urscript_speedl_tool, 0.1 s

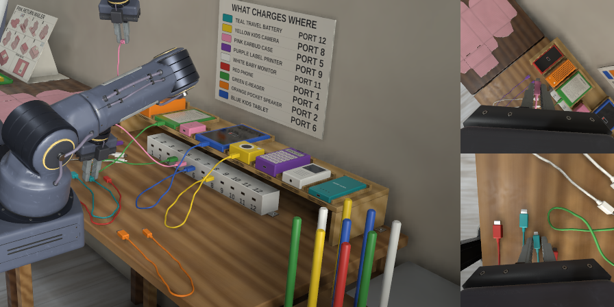R -348 680 1575, -19 97 18, 71 0 71, 18. L -303 354 1864, 3 93 37, 100 0 -9, 12. Base. Camera 696, 2 35 94, 100 -5 0

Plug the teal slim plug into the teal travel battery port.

speedl(in_tool([0.000, 0.000, 0.000, 0.00, 0.00, 0.00]), a=5) # right
rq_move(254) # right
speedl(in_tool([0.000, 0.000, 0.000, 0.00, 0.00, 0.00]), a=5) # left
rq_move(255) # left
set_base([0.000, 0.000, 0.00])
